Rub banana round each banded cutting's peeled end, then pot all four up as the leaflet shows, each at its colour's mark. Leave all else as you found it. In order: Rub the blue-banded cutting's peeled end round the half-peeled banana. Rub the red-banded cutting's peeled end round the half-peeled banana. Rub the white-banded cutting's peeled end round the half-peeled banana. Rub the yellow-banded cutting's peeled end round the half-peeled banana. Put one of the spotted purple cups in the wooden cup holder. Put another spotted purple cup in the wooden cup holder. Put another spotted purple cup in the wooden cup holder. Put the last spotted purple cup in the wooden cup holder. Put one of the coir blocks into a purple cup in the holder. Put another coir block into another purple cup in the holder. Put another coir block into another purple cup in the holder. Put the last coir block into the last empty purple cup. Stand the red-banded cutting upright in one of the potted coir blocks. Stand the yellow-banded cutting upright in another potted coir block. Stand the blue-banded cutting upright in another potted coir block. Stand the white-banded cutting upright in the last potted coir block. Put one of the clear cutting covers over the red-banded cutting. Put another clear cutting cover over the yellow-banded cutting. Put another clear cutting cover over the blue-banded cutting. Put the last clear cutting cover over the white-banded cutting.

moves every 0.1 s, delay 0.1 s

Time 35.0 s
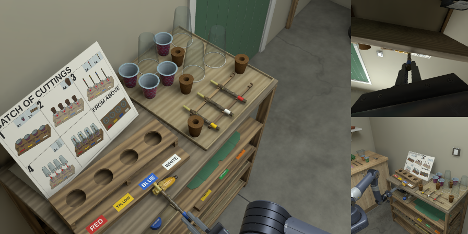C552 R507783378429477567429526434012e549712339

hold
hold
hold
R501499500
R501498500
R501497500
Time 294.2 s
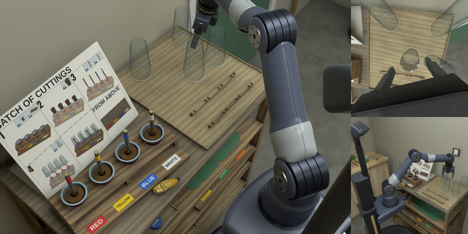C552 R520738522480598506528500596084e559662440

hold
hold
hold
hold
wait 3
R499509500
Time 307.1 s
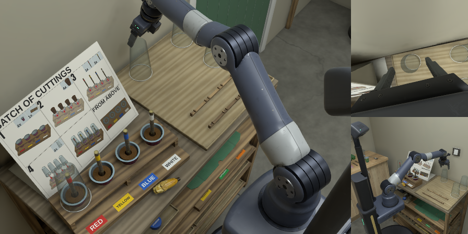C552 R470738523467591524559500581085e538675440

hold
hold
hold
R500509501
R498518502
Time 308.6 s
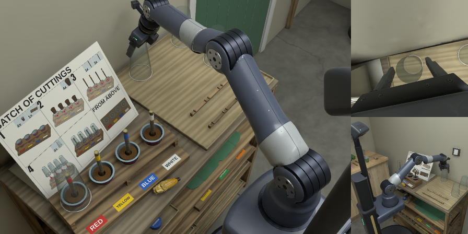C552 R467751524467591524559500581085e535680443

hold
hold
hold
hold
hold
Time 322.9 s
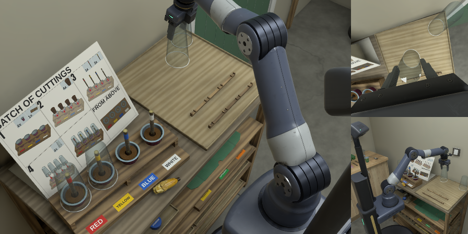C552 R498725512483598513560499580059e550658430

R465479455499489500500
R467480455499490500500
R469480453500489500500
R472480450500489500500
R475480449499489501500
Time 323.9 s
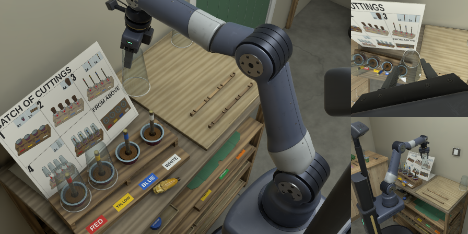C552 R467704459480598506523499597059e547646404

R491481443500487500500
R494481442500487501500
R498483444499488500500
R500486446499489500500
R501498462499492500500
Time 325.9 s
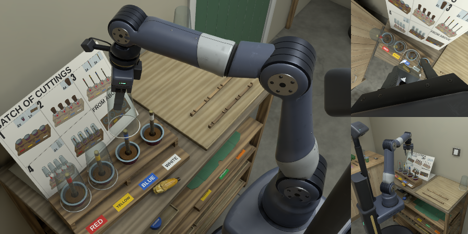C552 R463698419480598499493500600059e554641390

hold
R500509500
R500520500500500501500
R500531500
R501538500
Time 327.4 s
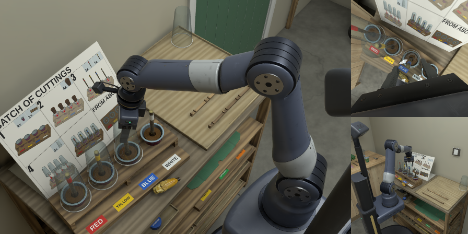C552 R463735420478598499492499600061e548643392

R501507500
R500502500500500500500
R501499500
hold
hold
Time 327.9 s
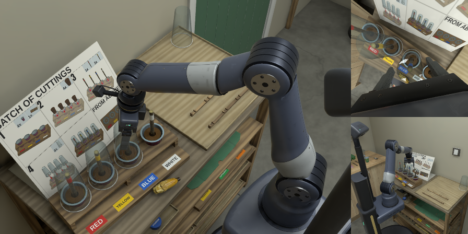C552 R463737419479598499493500600088e547644393

hold
hold
R502485502
R504472506500501501496
R515470518501504503500
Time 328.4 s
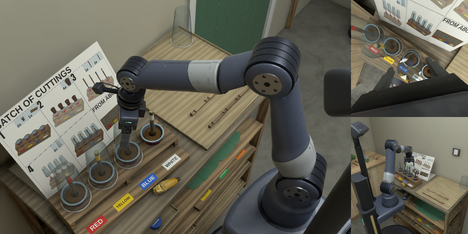C552 R464731420478598499493500600084e550643392

R526475531502508504500
R534485540503510505500
R537494545503510506500
R536499547503510506500
R534500549503511507500
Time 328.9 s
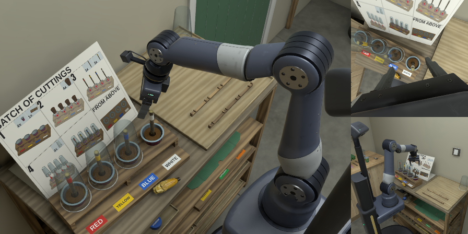C552 R481724442469595507511496599084e563639392

R531501551503512507500
R528501553503512507500
R525502554504511506500
R524503557504512506500
R520503557504512506500
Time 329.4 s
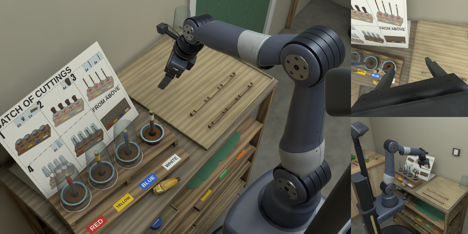C552 R496725471460589520533493594084e567639398

R518504558504512506500
R516506558504512506500
R513507558504511506500
R509507560504511506500
R506507560504511506500
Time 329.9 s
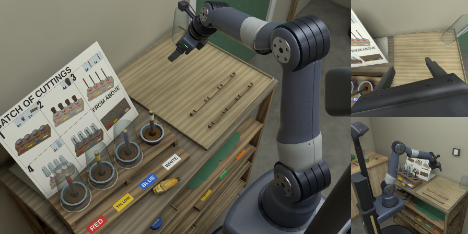C552 R504728503456583535553492585084e564645413

R505507561504511506500
R505507561504511507500
R505506560504511507500
R506506560504512507500
R506506560504511506500
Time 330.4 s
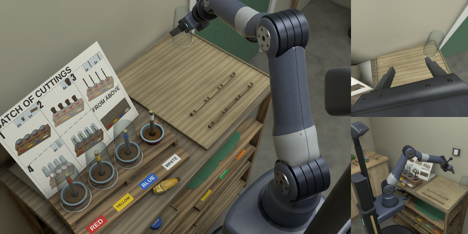C552 R507732536456575549570495571084e561657433

R505506560504511506500
R505506559504511506500
R505507556503510506500
R503512540503508505500
R501515522502505503500
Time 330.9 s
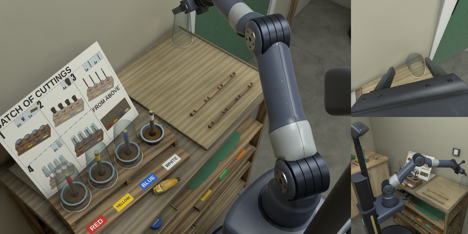C552 R511736565458568560582499557084e559675451

R499509508
hold
hold
hold
hold
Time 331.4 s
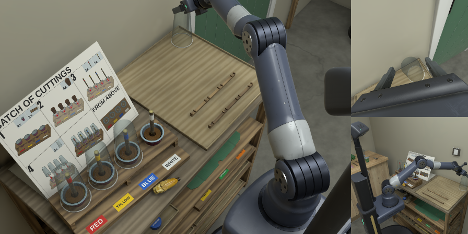C552 R510739567459567562583500556084e559678453

hold
hold
R499499498
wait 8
R501499499
hold
hold
R499510503
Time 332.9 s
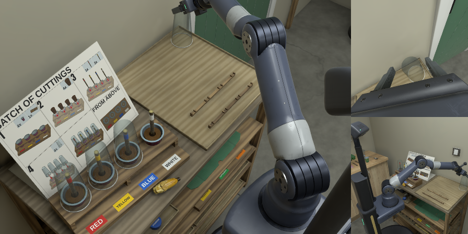C552 R510739567459567562583500556084e558678453

R496520507
R495523508
R496519506
R498513503
R499507502
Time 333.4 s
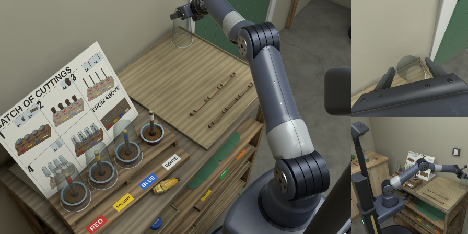C552 R508749571459567562583500556084e557686457

R499503501
hold
hold
R501498499501500500475
hold
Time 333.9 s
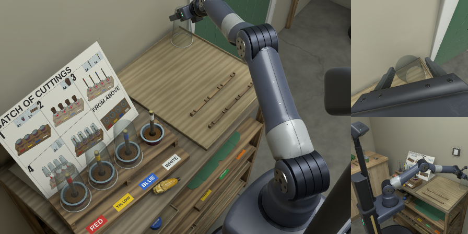C552 R508751571459567562583499556080e556687458

R501499499
hold
hold
R500499499
hold
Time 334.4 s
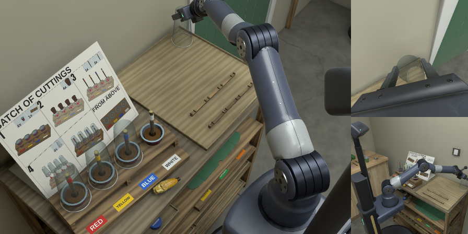C552 R508750571459567562583499556061e556687458

hold
hold
R499485495500498501500
R498471487500496501500
R494466469500491500500
R489471451500486500500
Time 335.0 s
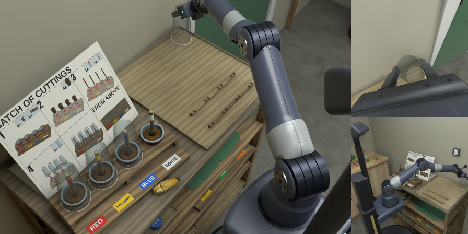C552 R507743568456566560580500559060e558678453

R487473442500483500500
R487476441499482500500
R487477439499482500500
R487477438500482500497
R487476439500482500509
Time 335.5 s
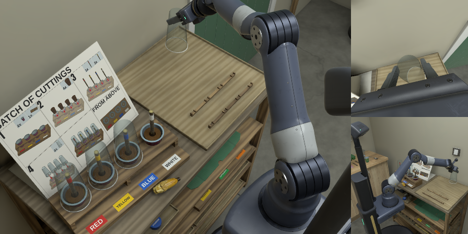C552 R500730537440566544558499581060e561658435

R487477439499481500500
R488477439499481500500
R488477440499482500500
R488476439500482500500
R488476438500481500500
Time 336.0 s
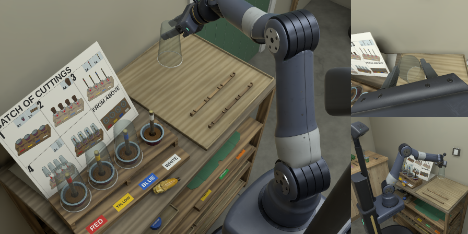C552 R493717504429567522529499596059e565646417

R488476438499481500500
R489477439499481500500
R489477438500481500500
R490477440500482500500
R490477439499481500500
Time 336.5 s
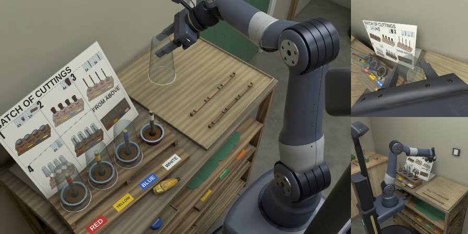C552 R486705471426567497495499600060e569640401

R490477440499481500500
R490477441499482500500
R491479442499483500500
R494494459500487500500
R497507476500492500500
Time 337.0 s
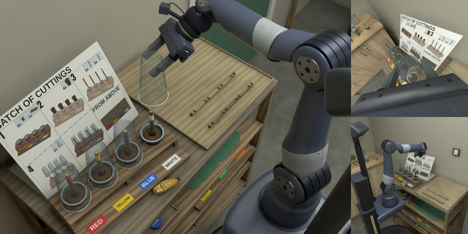C552 R481694440430567474464499593060e572637390

R498509490
R500503497
hold
hold
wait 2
R500500501500499500500
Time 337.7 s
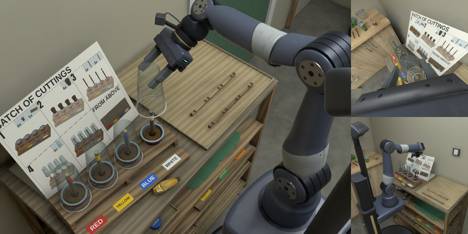C552 R480697436432567470460499592060e572637390

hold
hold
hold
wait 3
R500509500
R500520500
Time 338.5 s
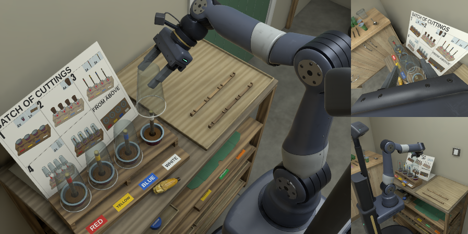C552 R480697436432567470459499591060e572637391

R500531500
R500539500
R501544500
R501544499
R501537500500501500500
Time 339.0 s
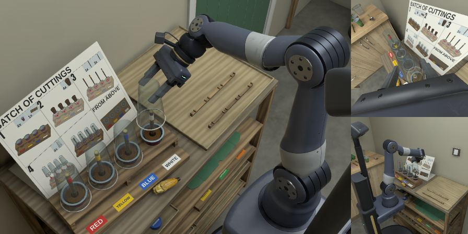C552 R480717436432567470459499591060e567639397

R501530500
R502523500
R501518500
R501515500
R501514499
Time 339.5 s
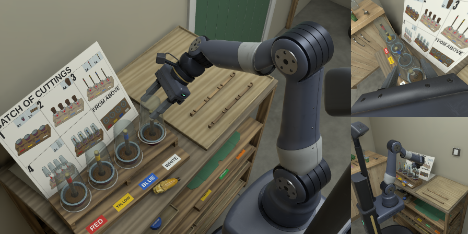C552 R480731436432567470459499591060e562641402

R501513500
R500511500500500499527
hold
hold
R501499500
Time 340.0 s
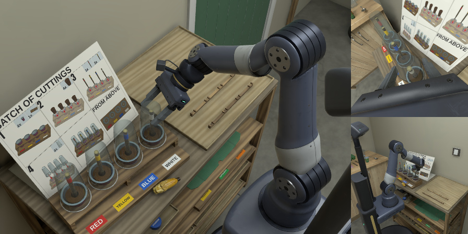C552 R480736436432567470459500591078e561642404

hold
hold
hold
hold
hold
R502485500
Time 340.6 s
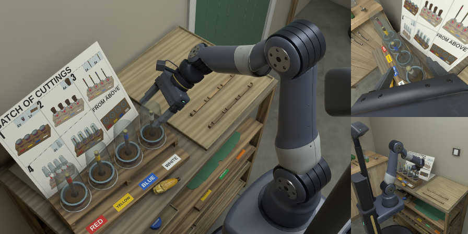C552 R480736436432567470459500591088e561642404

R506471500
R521464499
R536466499
R549472499
R553481499
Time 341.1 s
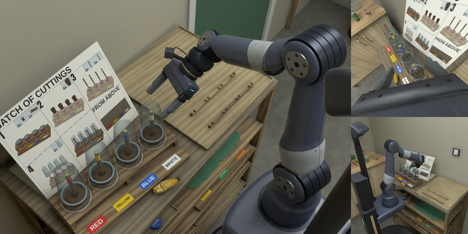C552 R491721436432567471460499592088e573637392

R544489498
R531492498
R516496499500499500500
hold
hold
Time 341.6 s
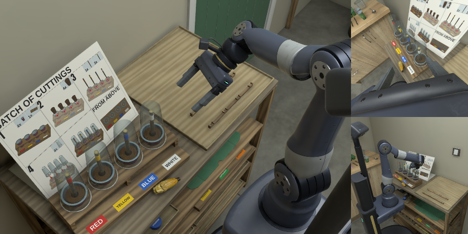C552 R508716435432567470459499591088e578637385

hold
hold
hold
hold
hold
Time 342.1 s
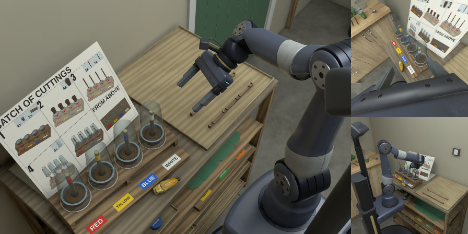C552 R508716436432567470459499591088e578637385

hold
hold
hold
hold
hold
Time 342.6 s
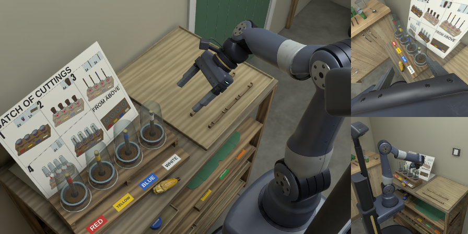C552 R508716436432567470459499591088e578637385

done
